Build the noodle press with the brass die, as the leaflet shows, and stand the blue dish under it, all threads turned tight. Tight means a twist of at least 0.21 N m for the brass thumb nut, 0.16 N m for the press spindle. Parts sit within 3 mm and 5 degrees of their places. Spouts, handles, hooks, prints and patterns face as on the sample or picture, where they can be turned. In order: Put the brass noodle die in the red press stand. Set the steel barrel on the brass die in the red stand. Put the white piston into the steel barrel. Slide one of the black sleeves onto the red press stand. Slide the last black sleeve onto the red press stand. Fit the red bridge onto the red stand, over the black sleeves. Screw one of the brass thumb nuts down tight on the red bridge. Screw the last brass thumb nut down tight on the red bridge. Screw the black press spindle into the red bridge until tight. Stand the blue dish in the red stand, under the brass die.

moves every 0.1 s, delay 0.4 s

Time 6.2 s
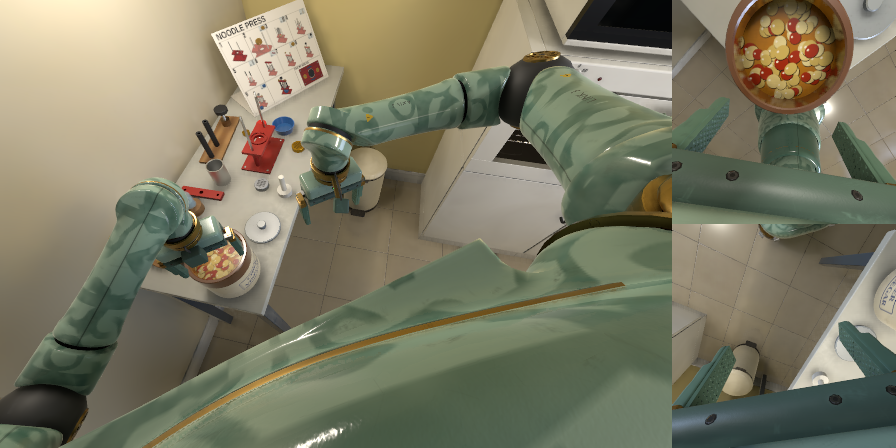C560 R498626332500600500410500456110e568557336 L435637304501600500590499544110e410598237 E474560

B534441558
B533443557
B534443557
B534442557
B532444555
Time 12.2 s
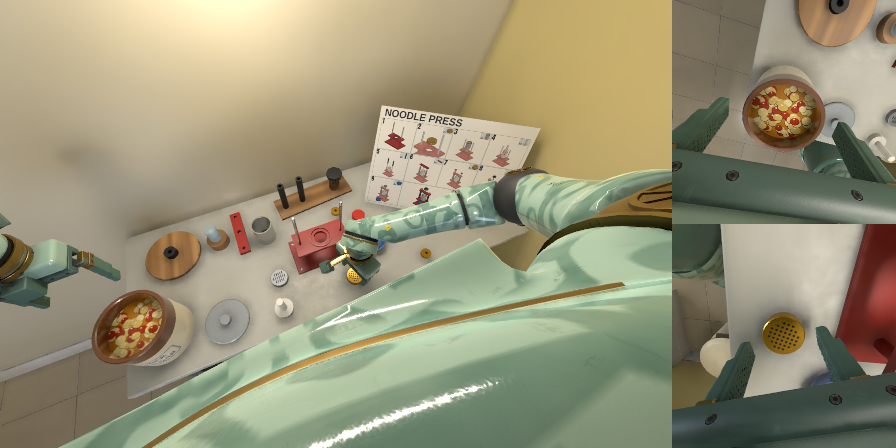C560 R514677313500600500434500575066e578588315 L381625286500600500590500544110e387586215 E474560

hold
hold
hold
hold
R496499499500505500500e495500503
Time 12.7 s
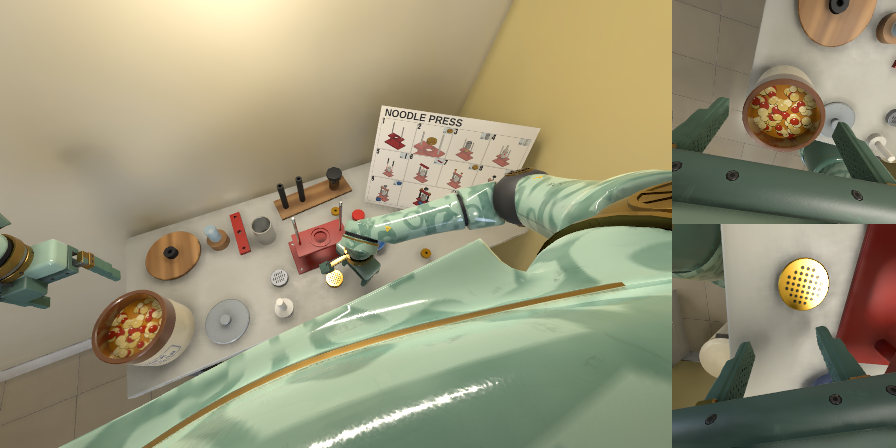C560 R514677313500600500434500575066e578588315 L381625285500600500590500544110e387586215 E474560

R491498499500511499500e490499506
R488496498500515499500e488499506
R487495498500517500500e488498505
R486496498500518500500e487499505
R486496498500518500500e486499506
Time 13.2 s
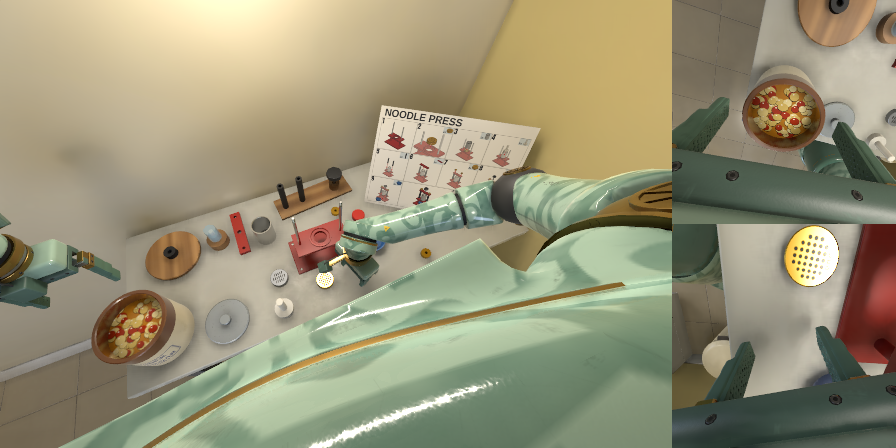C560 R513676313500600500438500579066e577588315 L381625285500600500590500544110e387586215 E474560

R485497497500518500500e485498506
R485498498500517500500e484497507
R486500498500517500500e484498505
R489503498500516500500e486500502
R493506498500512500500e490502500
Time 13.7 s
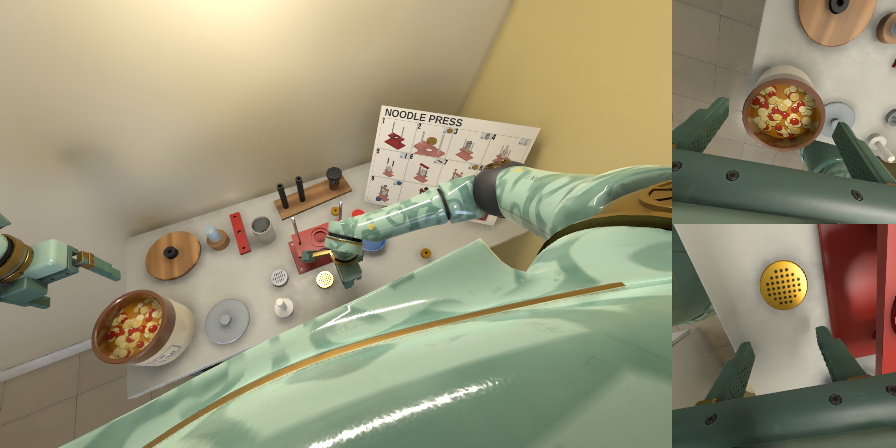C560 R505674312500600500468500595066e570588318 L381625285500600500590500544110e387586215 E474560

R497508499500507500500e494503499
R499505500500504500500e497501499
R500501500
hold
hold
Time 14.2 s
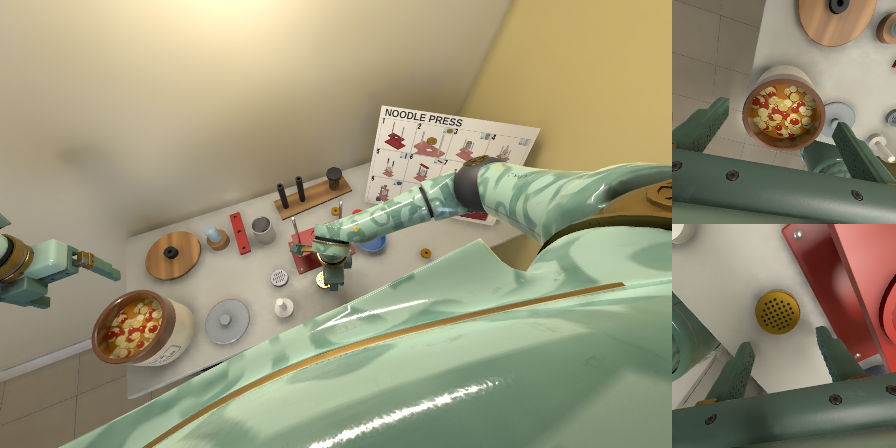C560 R499676311500600500495500600066e563587320 L381625285500600500590500544110e387586215 E474560

R492504498e489501501
R484509496e479501501
R486512497
R493513500
R498509500
hold
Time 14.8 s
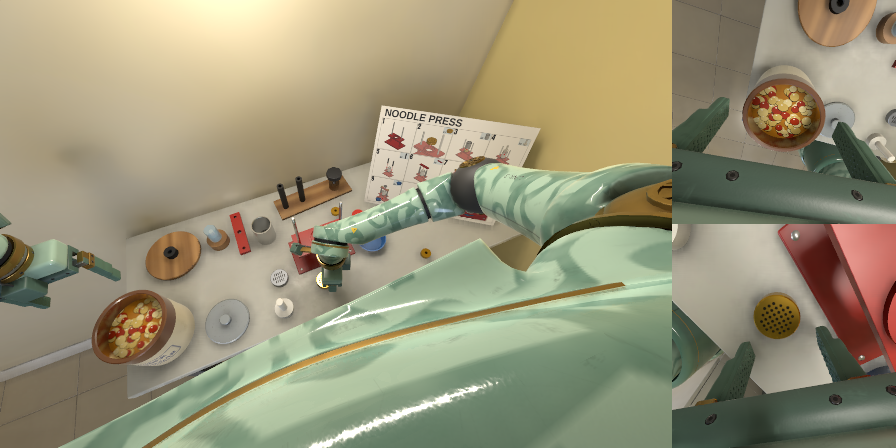C560 R497678311500600499498501600066e560588320 L381625286500600500590500544110e387586215 E474560

hold
hold
R500500499501500500460
R500500499501500500460
R500500500500500500460
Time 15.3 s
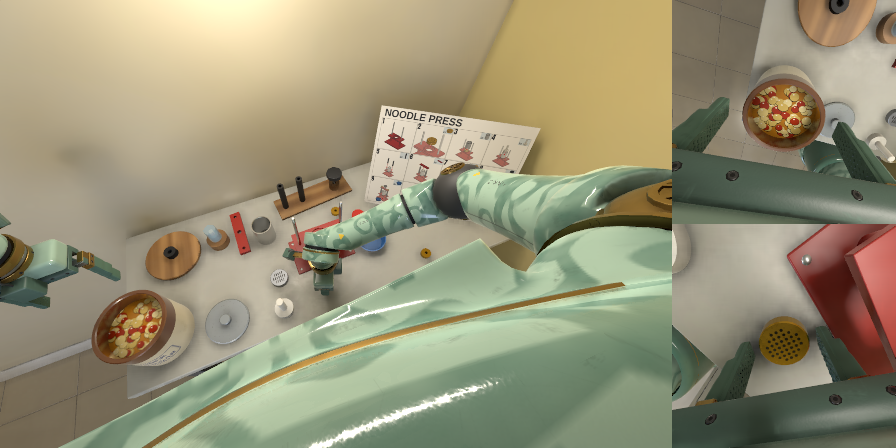C560 R494683310500600499498501600066e554590318 L381625286500600500590500544110e387586215 E474560

R501499500
hold
hold
R500500500500500500490
R500500500500500500490
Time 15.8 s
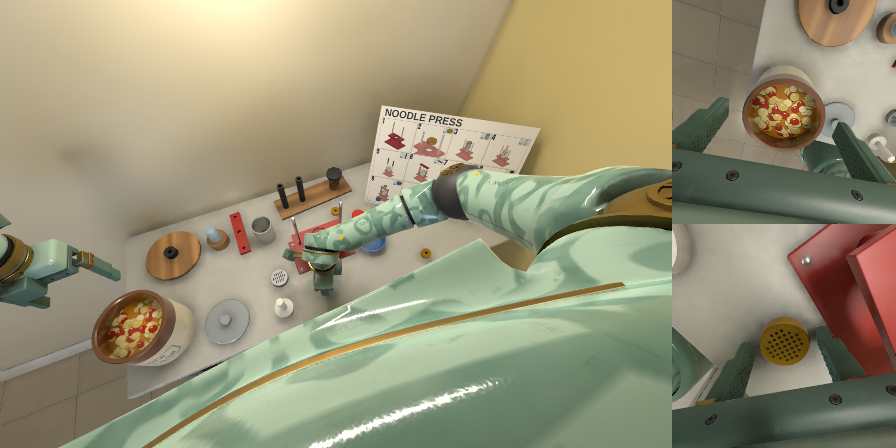C560 R494683310500600500498500600066e554590318 L381625286500600500590500544110e387586215 E474560

R500493500500499500490
R500480500
R500466502500499500500
R500456506500498500500
R498452511500497500500
R497454517499497499500
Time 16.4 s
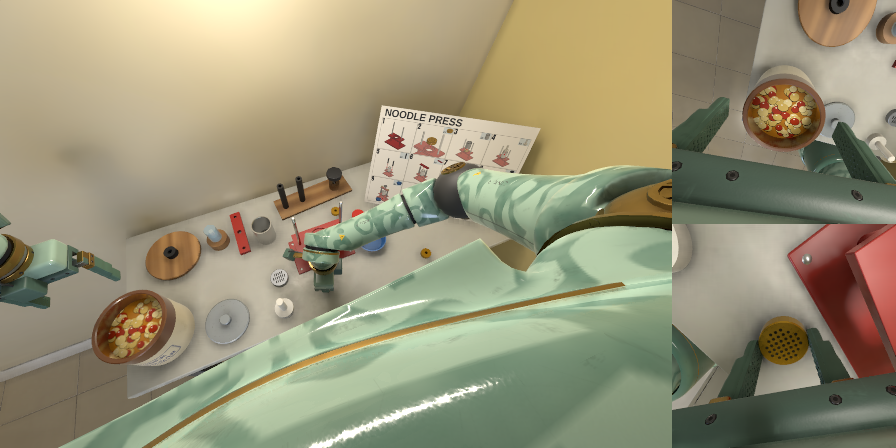C560 R494682310500600500497500600049e555589319 L381625285500600500590500544110e387586215 E474560

R497457524499498499500
R496460530500498500500
R495469534500497500500
R495477535500497500500
R496492531500498500500
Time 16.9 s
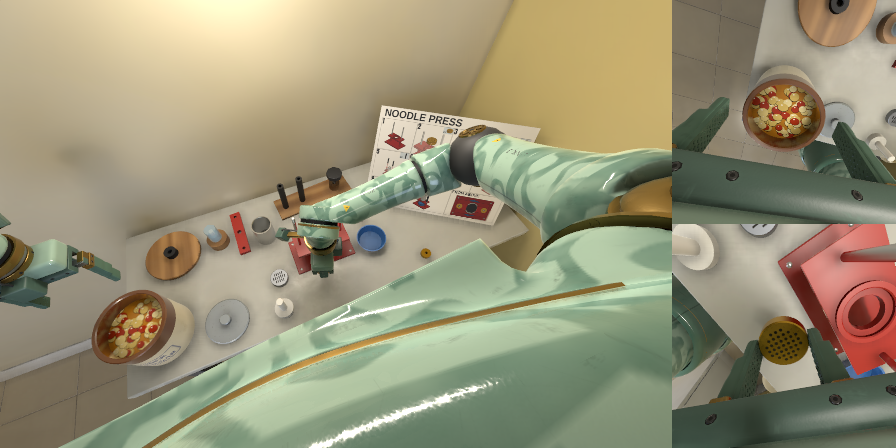C560 R493659315500600500493500600049e558577328 L381625285500600500590500544110e387586215 E474560

R497510522
R498523512501499500500
R499527505
R500524501
R500518499
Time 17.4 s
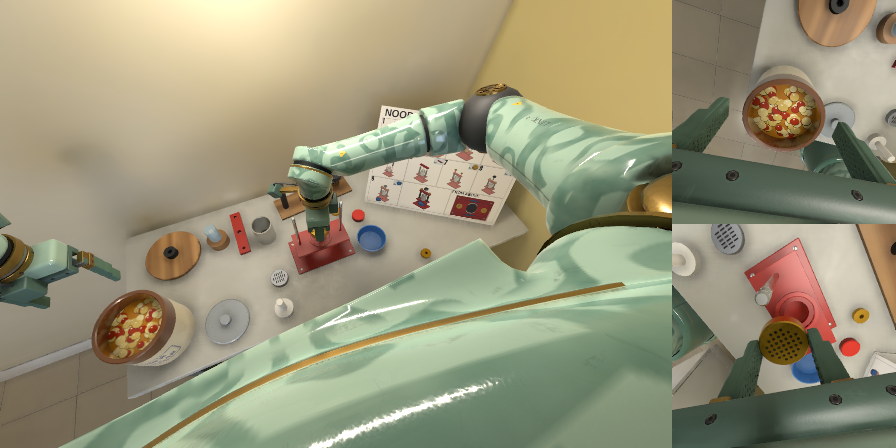C560 R491645331500600500489500599049e558566334 L381625285500600500590500544110e387586215 E474560

R500510499500499501500
hold
R501500500500500500500
hold
hold
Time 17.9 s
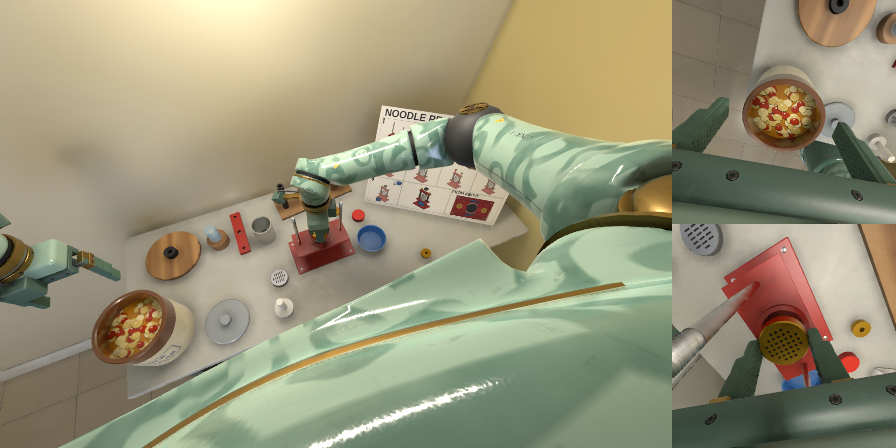C560 R490657336501600500488500599049e555572331 L381625285500600500590500544110e387586215 E474560

R500500499
R500502500501501499500
R501503500
R501503499
R500504499
R500506500
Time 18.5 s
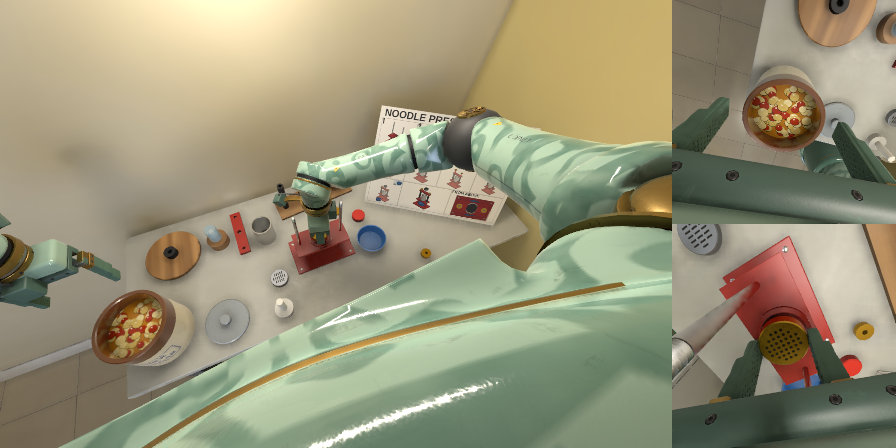C560 R490659336500600500487500599049e555573331 L381625285500600500590500544110e387586215 E474560

R500505500
R500504499
hold
hold
R500501500500500500527
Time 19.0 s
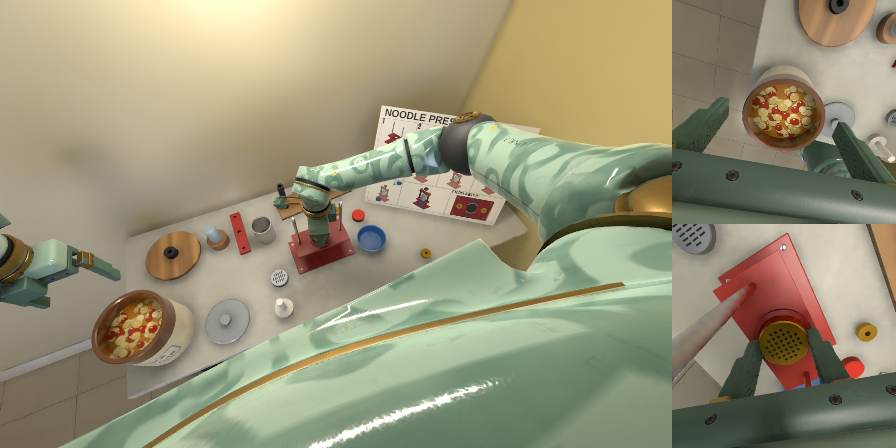C560 R490662336501600501488499599049e554575330 L381625285500600500590500544110e387586215 E474560

hold
hold
hold
R500497500
R501484500
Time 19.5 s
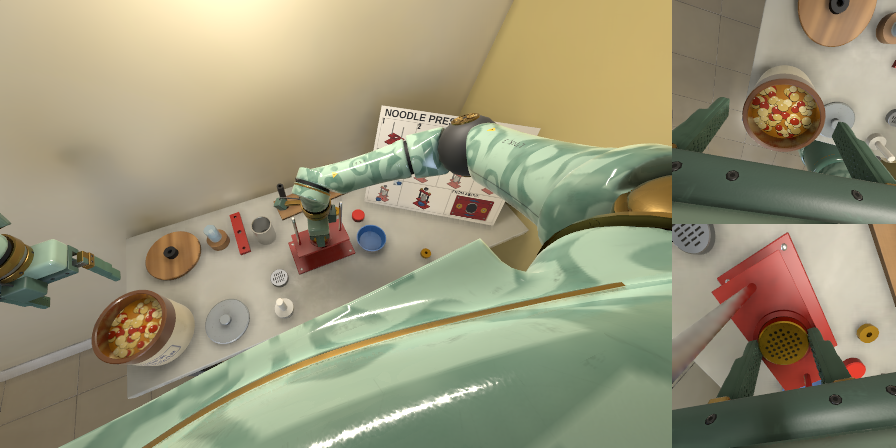C560 R490663336501600501488500599066e553575330 L381625286500600500590500544110e387586215 E474560

R501469500
R500457499
R499448500
R495446501
R489449503
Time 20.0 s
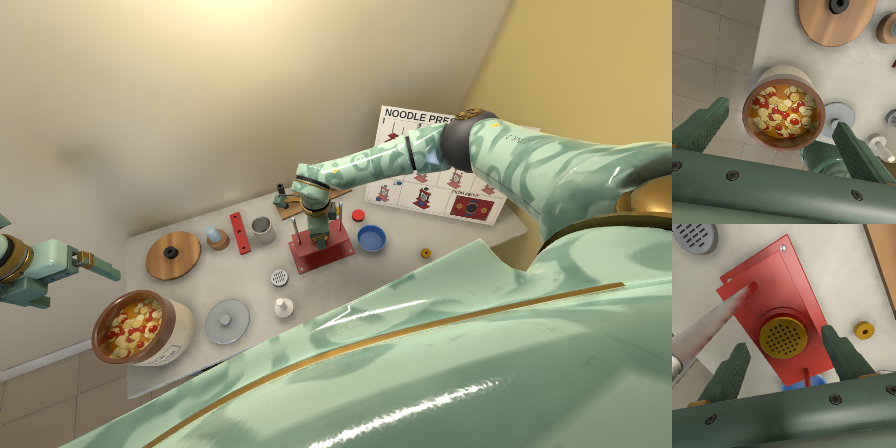C560 R490658336501600501488499599076e554574330 L381625285500600500590500544110e387586215 E474560

R477458506
R463468509
R454486510
R450501512
R449512512
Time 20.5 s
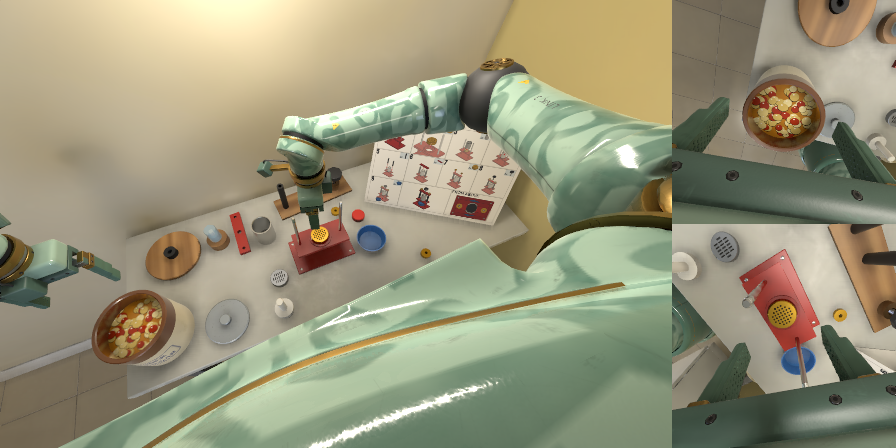C560 R487634336501600501488499599076e557559337 L381625286500600500590500544110e387586215 E474560

R452521512500500501500
R458532510
R466538508
R478536505
R489529503
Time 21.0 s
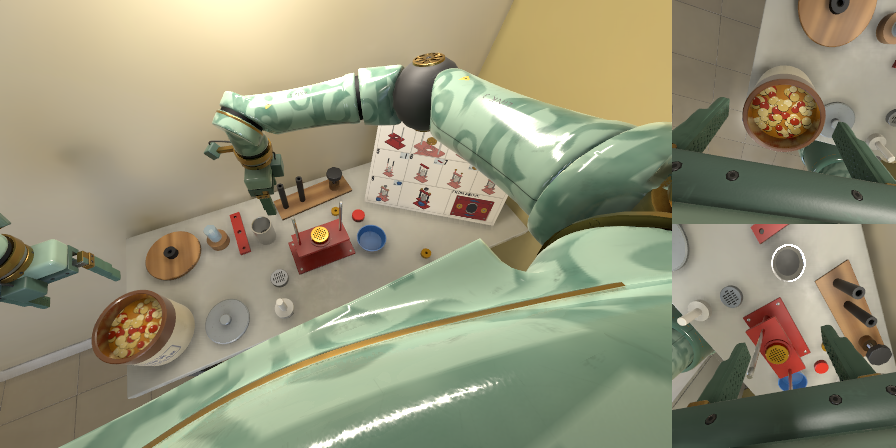C560 R460629343502600500488501599076e532556334 L381625285500600500590500544110e387586215 E474560

R496517502
R499506501
hold
hold
hold
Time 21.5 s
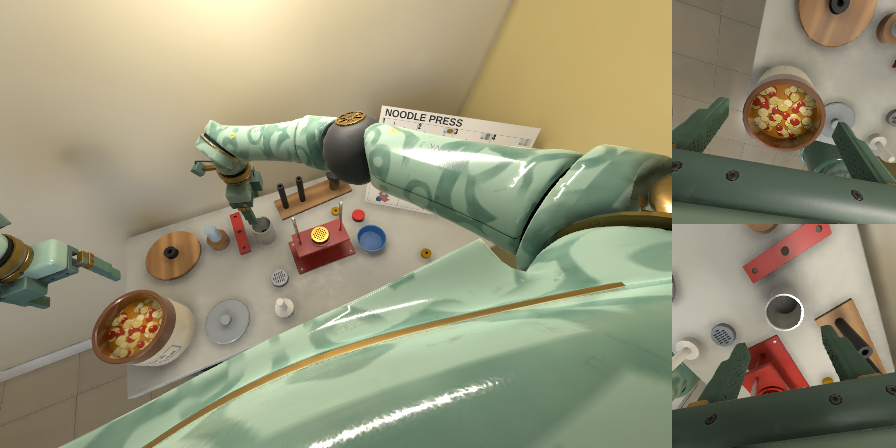C560 R447646346501600499488501599076e508565317 L382625286500600500590500544110e387586215 E474560

hold
R501499500e506504506 Le497501500
Re509506509 L500499500
Re508506510 Le494503501
Re507505510 Le494504500
Re507507511 Le492504501
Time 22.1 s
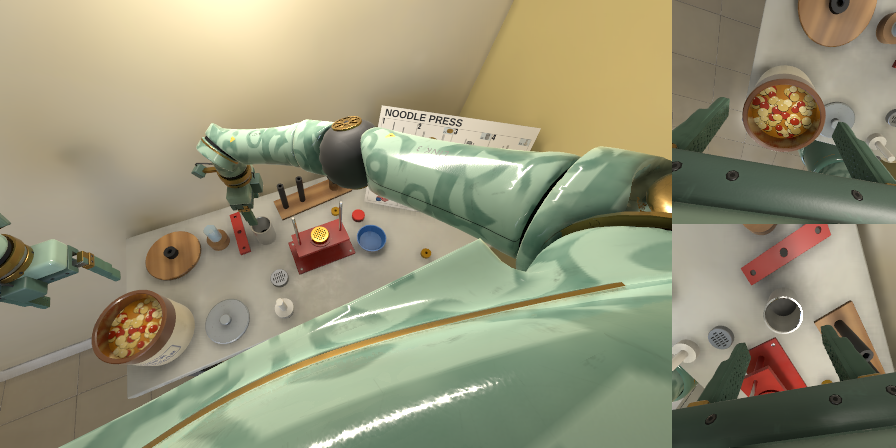C560 R447647346501600500488500599076e507566316 L382625286500600500590500544110e387586215 E474560

Re508508512 Le491504501
Re508509512 L501498500e490504502
R500498500e507509512 Le489504502
Re507509513 L500499500e489504502
Re507509513 Le489505503
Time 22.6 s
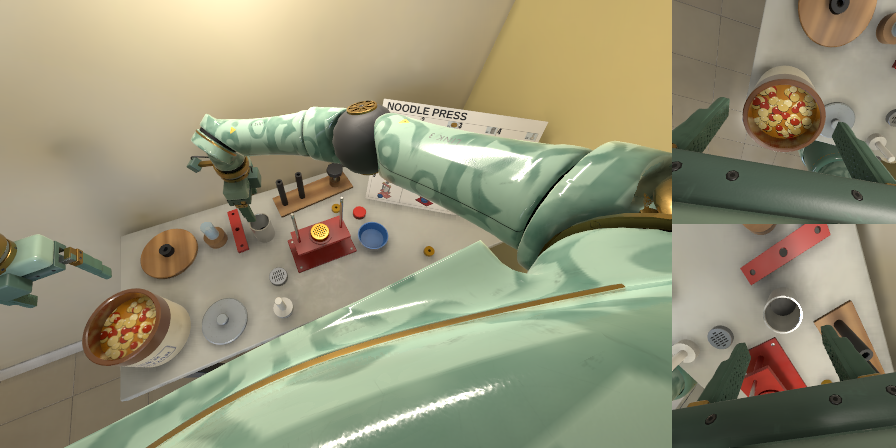C560 R447640345501600500488500599076e511563320 L382618284500600500590500544110e384581214 E474560

Re506510512 Le489504502
Re505510511 Le489503502
Re505509511 Le489504502
R501500500e504510511 Le490504503
Re504510510 Le491504503
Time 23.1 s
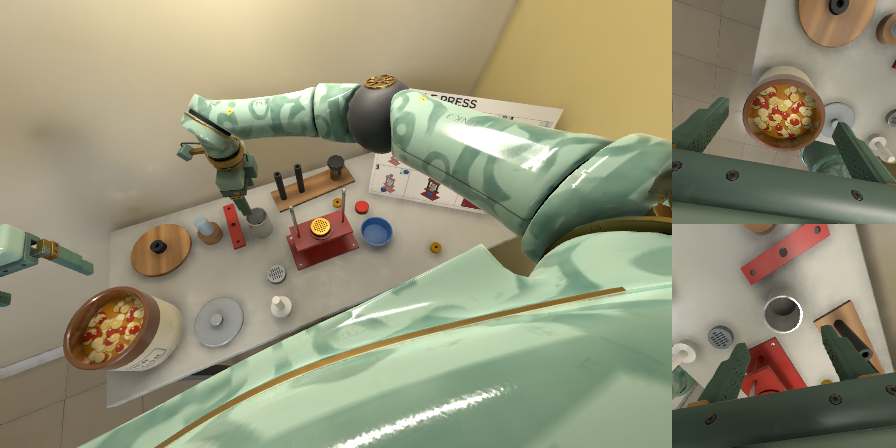C560 R448629343500600500488500599076e516557325 L383607282500600500590500544110e379573213 E474560

Re503509509 Le492504503
R500500499e502508508 Le493504502
Re502508507 L501500500e493503502
Re502507507 Le494503502
Re501505506 Le496503501
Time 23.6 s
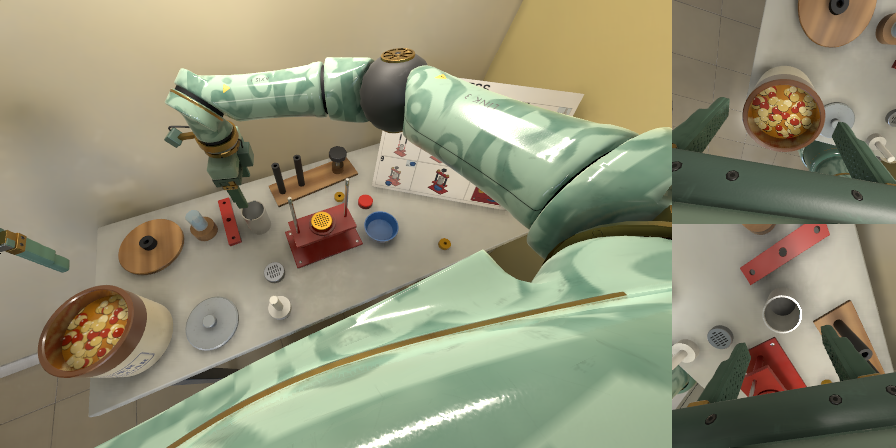C560 R450617340500600500488500599076e520551328 L384595280500600500590500544110e375564211 E474560

Re501504504 Le497503501
R501501499 L500501499
Re501503502 Le499502500
L500500500
R500500500
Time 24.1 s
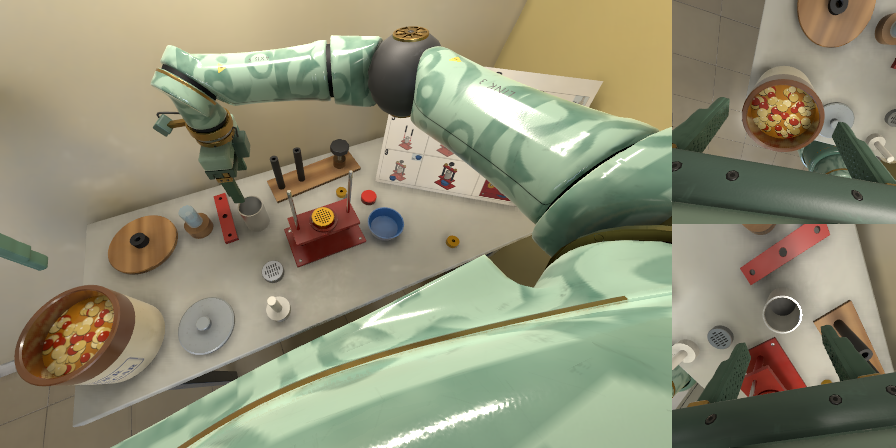C560 R451610338500600500488500599076e522547330 L386587277500600500590500544110e373558210 E474560

hold
hold
hold
R499513500
R498526500500500501500
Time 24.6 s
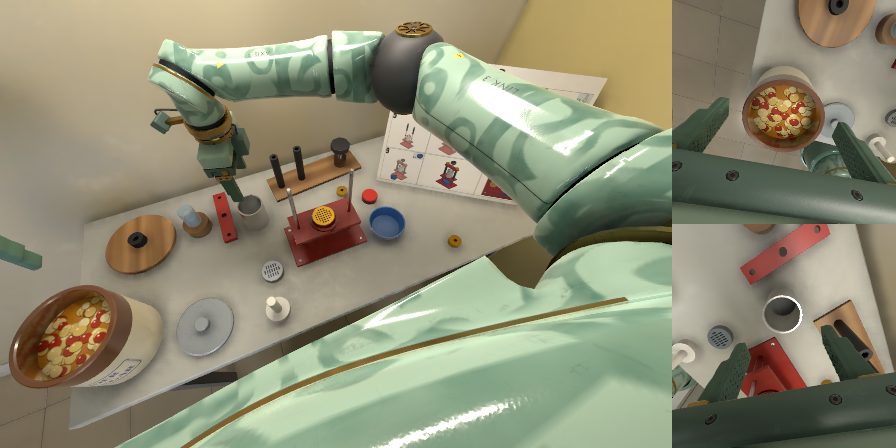C560 R451608337500600500488500599076e523546330 L386586277500600500590500544110e372556210 E474560

R498529500
R500526500
R501520500
R500514500
R500508499
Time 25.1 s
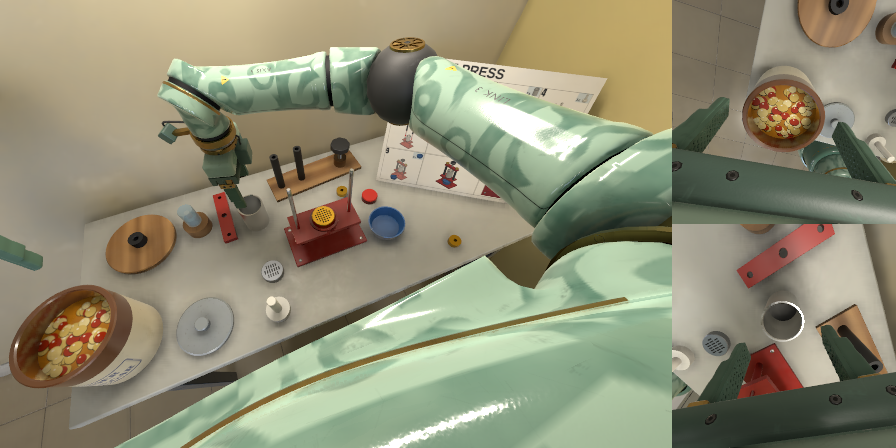C560 R451614337500600500488500599076e522550329 L386586277500600500590500544110e372556210 E474560

hold
hold
hold
hold
R501508499
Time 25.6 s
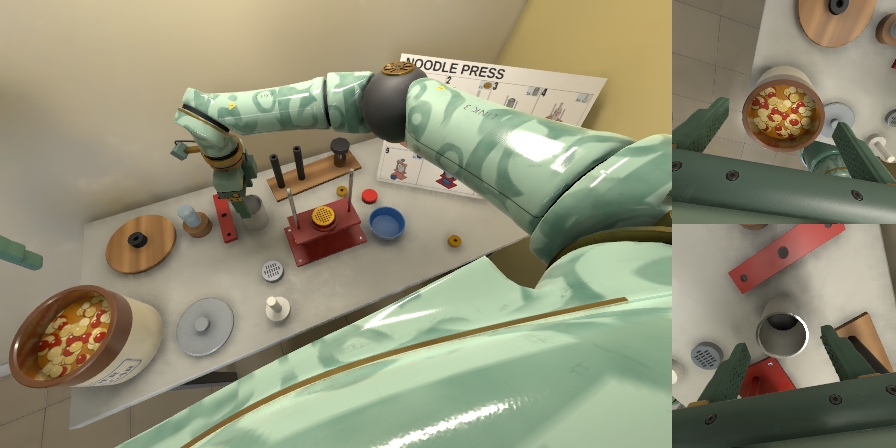C560 R451624337500600500488500599076e521555327 L386586277500600500590500543110e372556210 E474560

R501517498
R500519498
R500515499
R501508500
R501502500
hold
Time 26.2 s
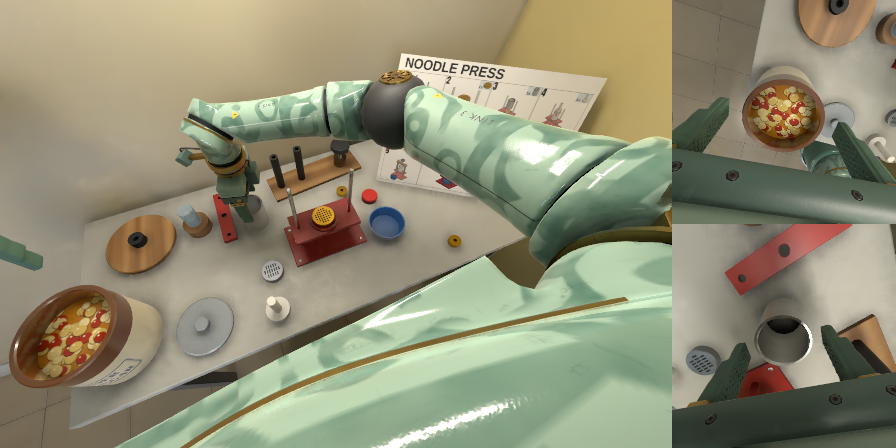C560 R451629337500600500488500599076e521558327 L386586277500600500590500544110e372556210 E474560

hold
R500499500500500500460
R500499500500500500460
R500499500500500500460
R500499499500500500490
R500497499500500500490
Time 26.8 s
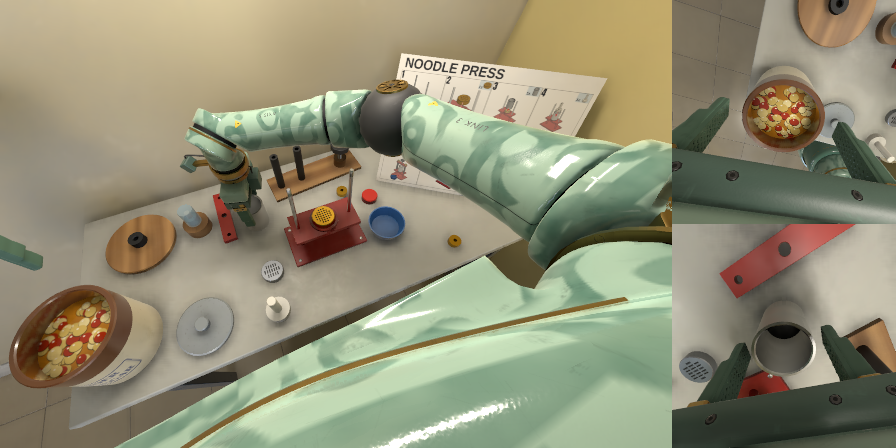C560 R451632337500600500488500599076e520560325 L386586277500600500590500543110e372556210 E474560

R500485500500500500490
R501470500
R501458500
R501450500
R502447499e505473509
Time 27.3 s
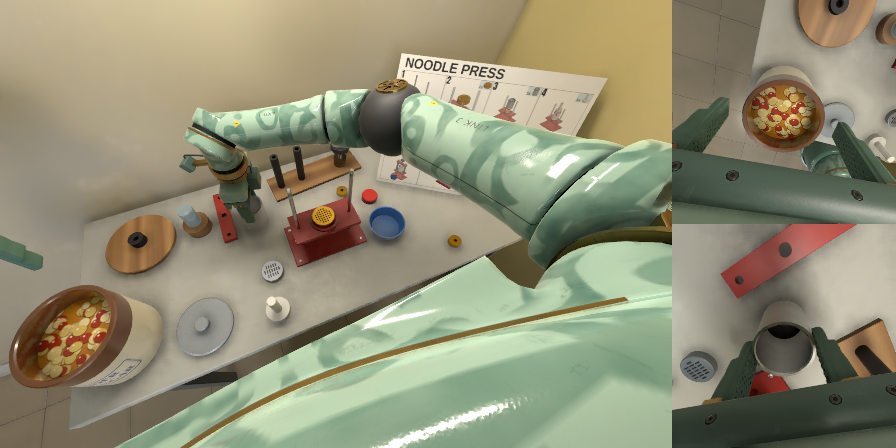C560 R451632337500600500488500599058e520560325 L386586277500600500590500543110e372556210 E474560

R504447498
R510449498
R515451497
R523453494
R529457493
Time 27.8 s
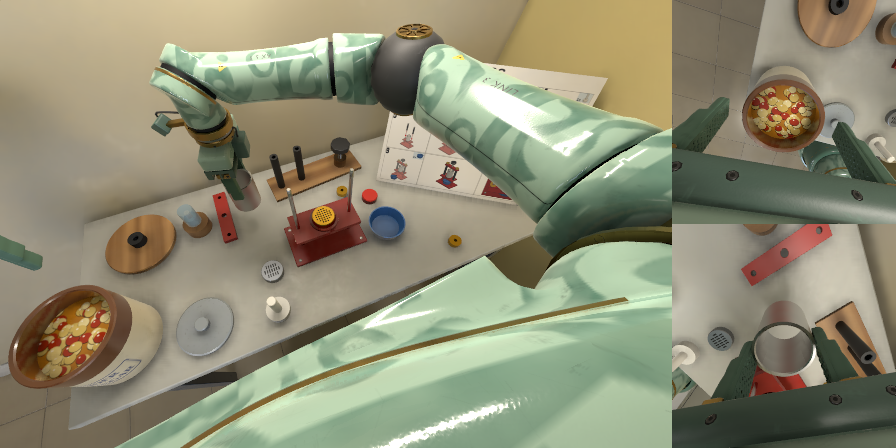C560 R451609337500600500488500599058e523547330 L386586277500600500590500544110e372556210 E474560

R536462492
R541467491
R543473490
R545479489
R545491489e540502502
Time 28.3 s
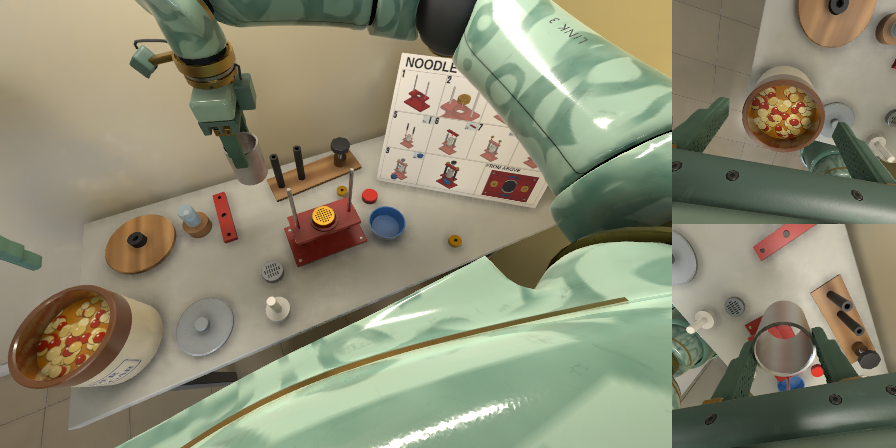C560 R463580334499600500488499599058e534531335 L386586277500600500590500543110e372556210 E474560

R542504490e540510501
R532523492499499499500e530516500
R520538494
R510546497
R504548499500500500500
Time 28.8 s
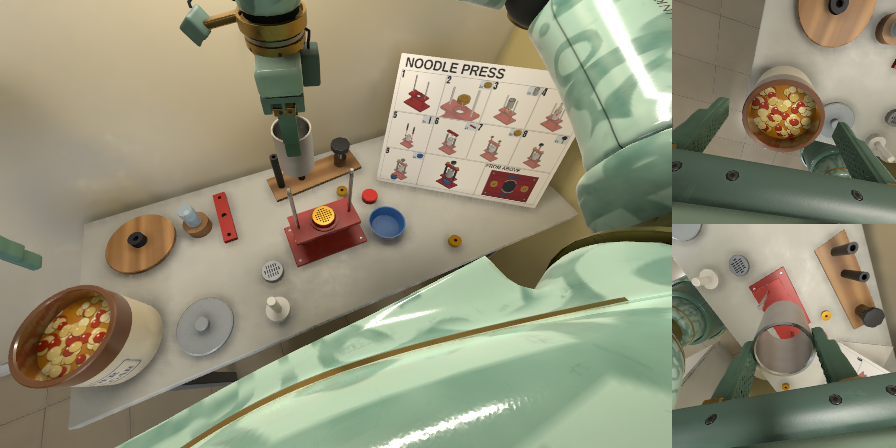C560 R487571329499600500488499599058e556525338 L386586277500600500590500543110e372556210 E474560

R501545499
R500538499
R500527499
R500516499
R501507499
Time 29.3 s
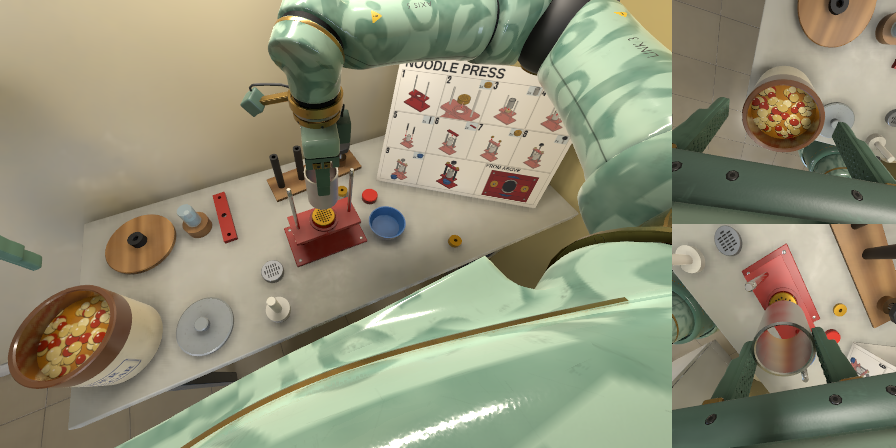C560 R495594327500600500487500599058e566538338 L386586277500600500590500543110e372556210 E474560

R501501500
hold
hold
hold
hold
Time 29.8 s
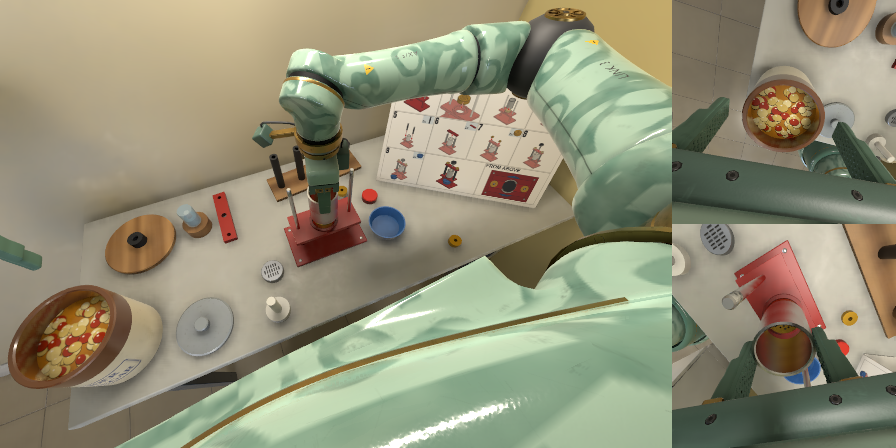C560 R495605327500600500487500599058e566546337 L386585277500600500590500543110e372556210 E474560

R500498499
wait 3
R500501499
R500504499
R500507499
R500507499
R500507499
R500507500
R500505500
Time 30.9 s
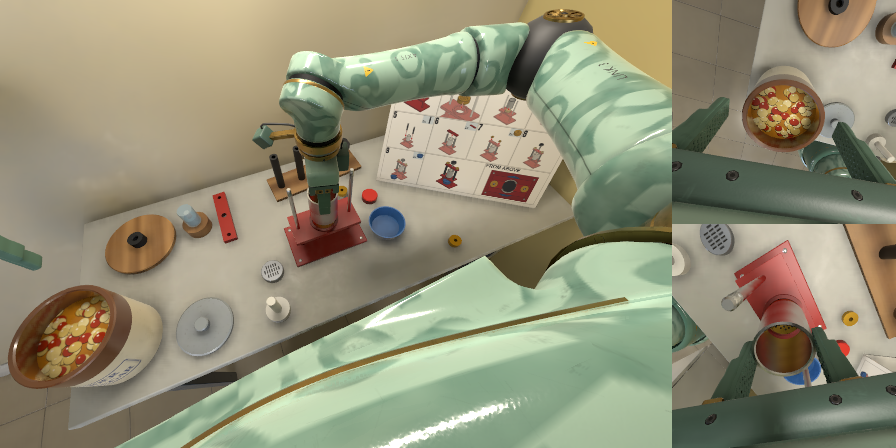C560 R495606327500600500487500599058e566546337 L386586277500600500590500543110e372556210 E474560

R500502499
R500501499
hold
hold
R501501499500500500518
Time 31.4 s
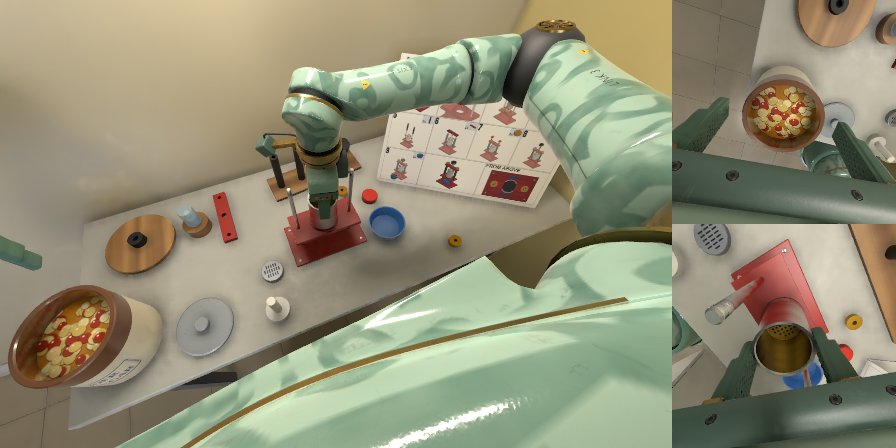C560 R494610327500600500487500599058e565548337 L386586277500600500590500543110e372556210 E474560

hold
hold
R500500500
R500493500
R500480500
R499467497
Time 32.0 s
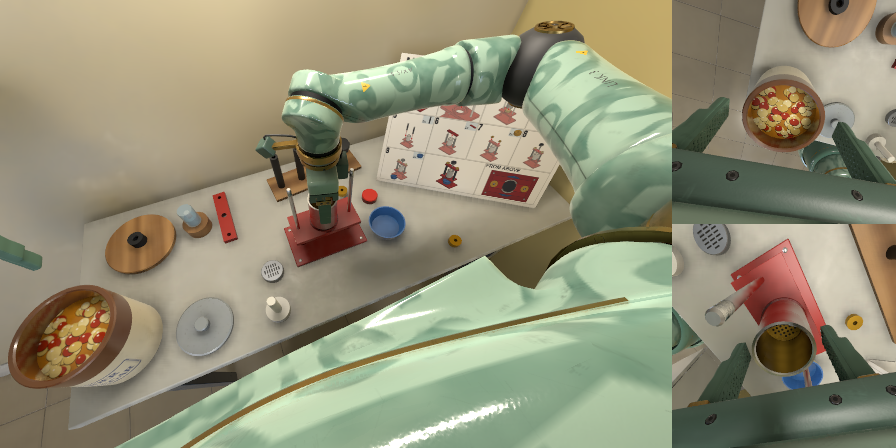C560 R494610326500600500487500599075e566549337 L386586277500600500590500544110e372556210 E474560

R497458493
R493458485
R487464475
R482475466
R479487460
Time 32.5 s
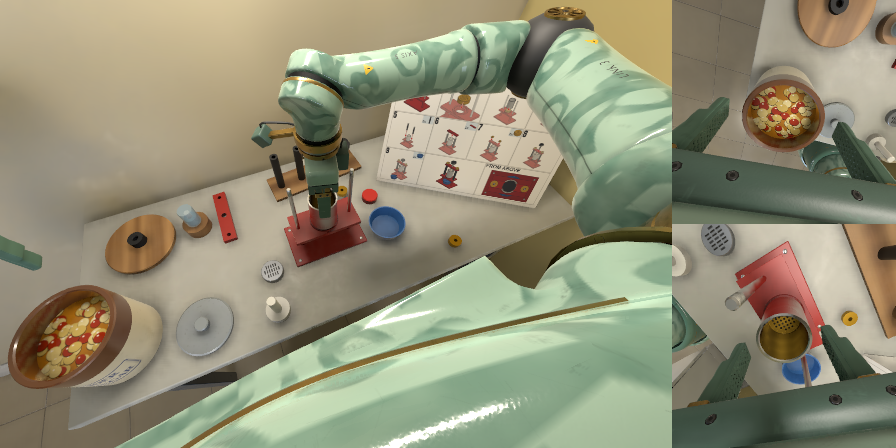C560 R494605326500600500487500599076e565544337 L386586277500600500590500543110e372556210 E474560

R478496458
R477503457e457511495
R478510458
R479517459
R481525463
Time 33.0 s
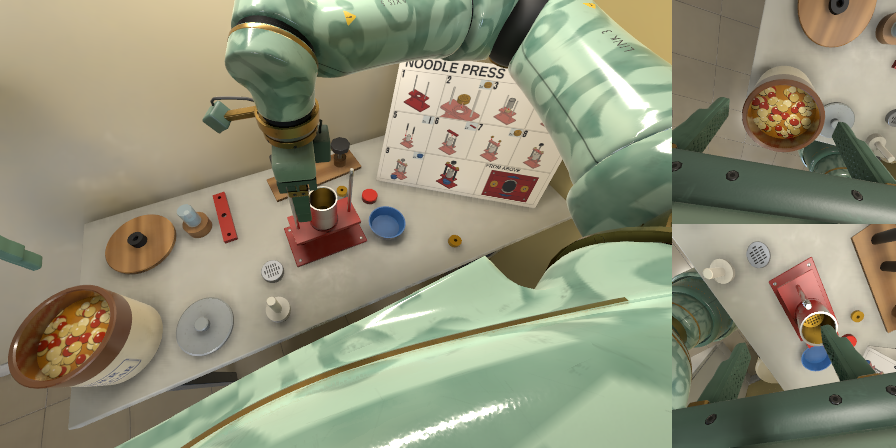C560 R486586311500600500487500599076e553536339 L386586277500600500590500544110e372556210 E474560

R484532469
R489539477
R493544486
R497542493
R499534497e503524494
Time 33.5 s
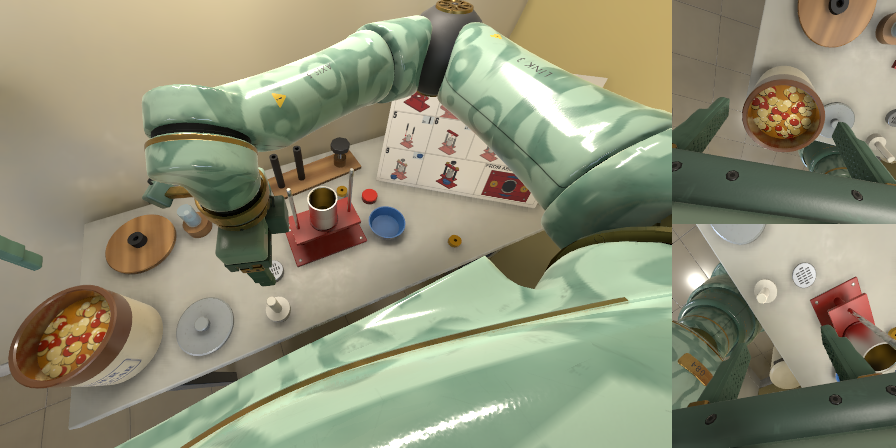C560 R474594289500600500487500599076e530544334 L386586277500600500590500543110e372556210 E474560

R500525499
R501517500
R501510500
R500504500
hold
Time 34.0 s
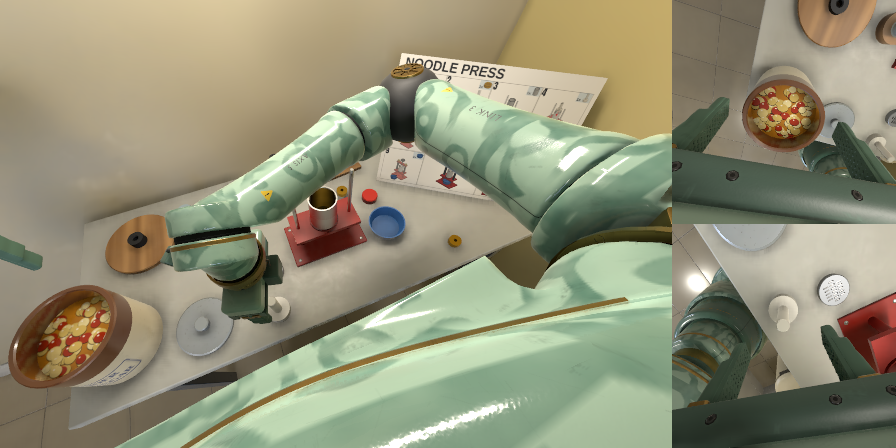C560 R471614281500600500487500599076e525558328 L386586277500600500590500543110e372556210 E474560

hold
R500508499500500500462
R500517499
R500518500
R500514500
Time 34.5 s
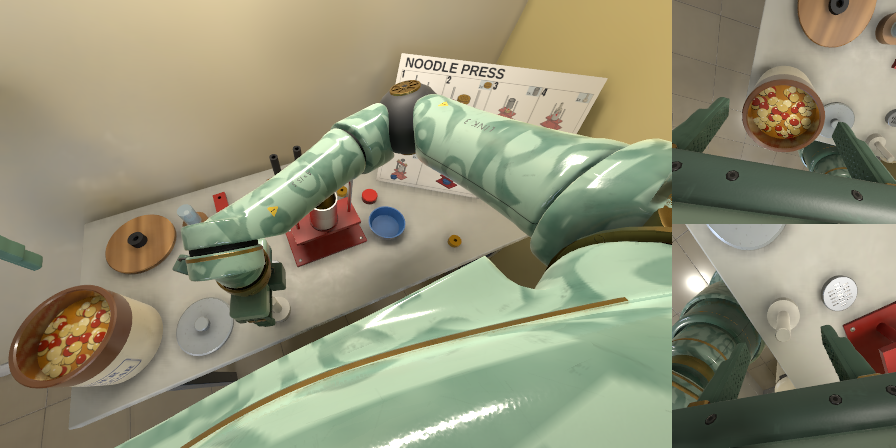C560 R471621281500600500487500599076e526561328 L386586277500600500590500544110e372556210 E474560

R500508500
hold
hold
hold
hold
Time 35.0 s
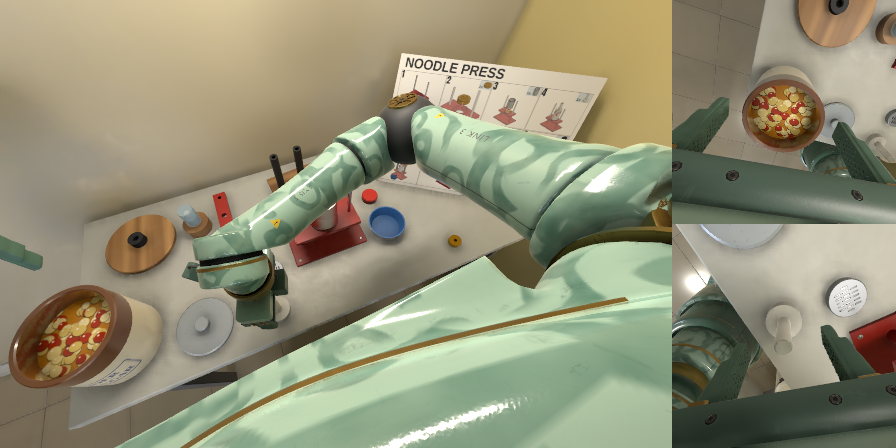C560 R471628281500600500487500599076e526565326 L386586277500600500590500543110e372556210 E474560

hold
R501500499500500500462
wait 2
R500499500
R500491500
R500477500
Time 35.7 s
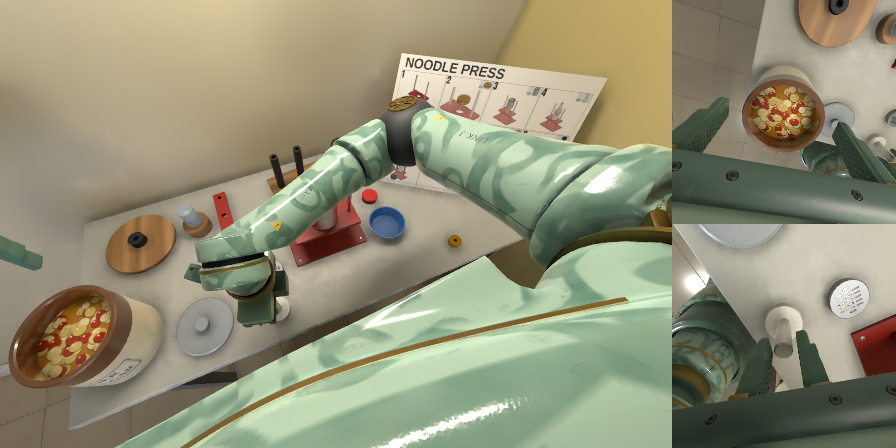C560 R471629281500600500487500599017e526566326 L386586277500600500590500543110e372556210 E474560

R501463501
R501453502
R503448505
R506449511
R510450517
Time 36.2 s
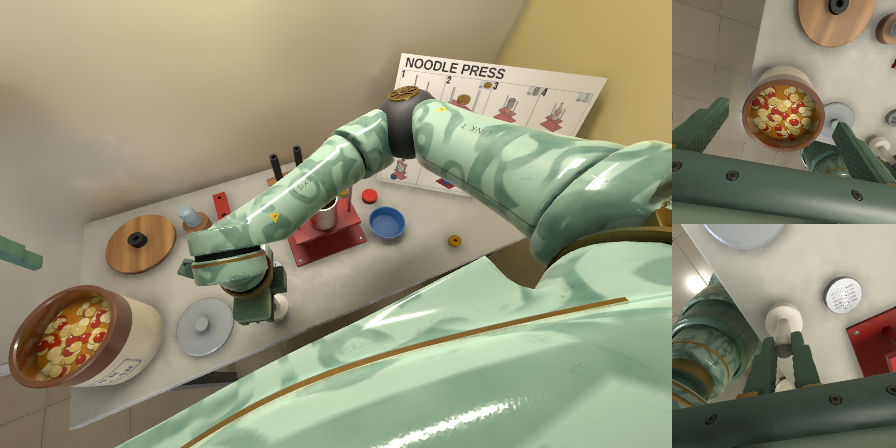C560 R471622281500600500487500599017e526563327 L386586277500600500590500543110e372556210 E474560

R513453523
R515457528
R517461533
R518465536
R520468538
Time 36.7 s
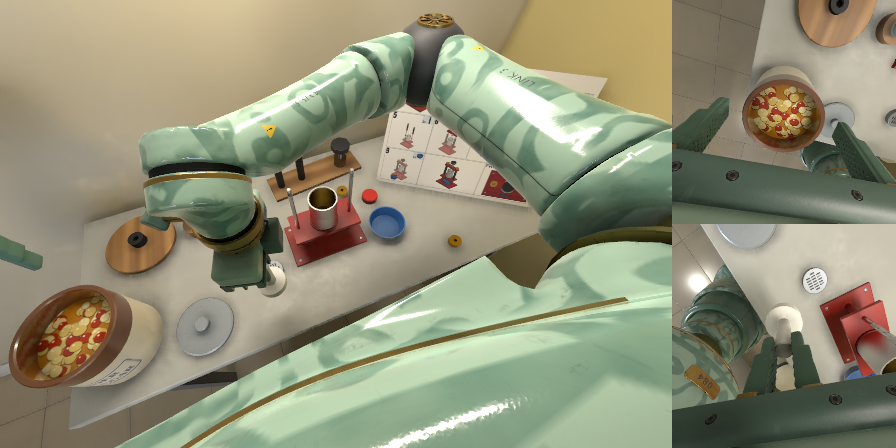C560 R474594287499600500487500599017e528545333 L386586277500600500590500543110e372556210 E474560

R522473540
R522478542
R522489541
R519505536
R514520527
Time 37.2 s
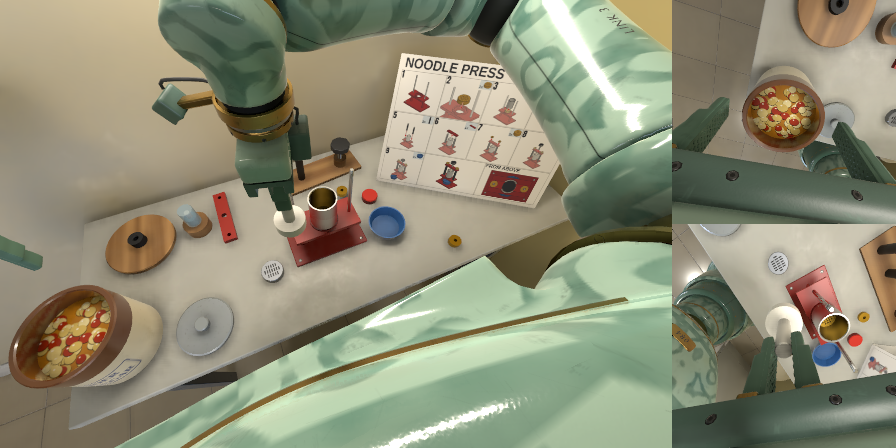C560 R484574306499600500487500599017e546530338 L386586277500600500590500543110e372556210 E474560

R508532516e513522501
R504532507
R501523502
R501513499
R500505498
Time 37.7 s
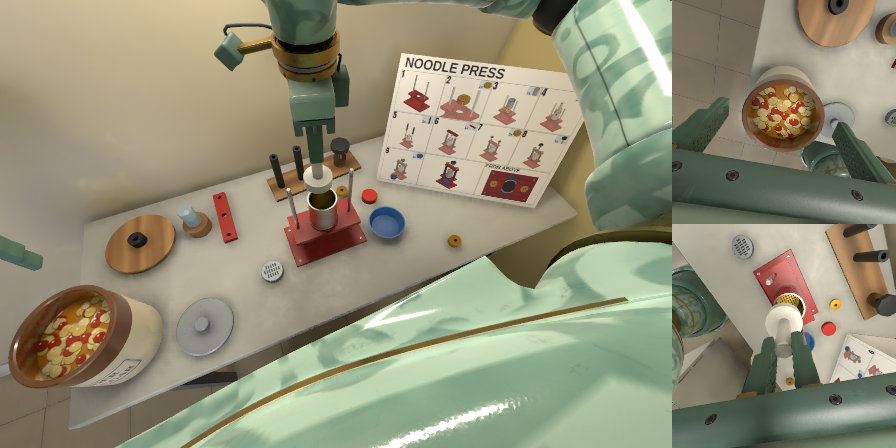C560 R493574325500600499487500599017e564527338 L386586277500600500590500543110e372556210 E474560

R500501499
hold
hold
R500502500
R500505500
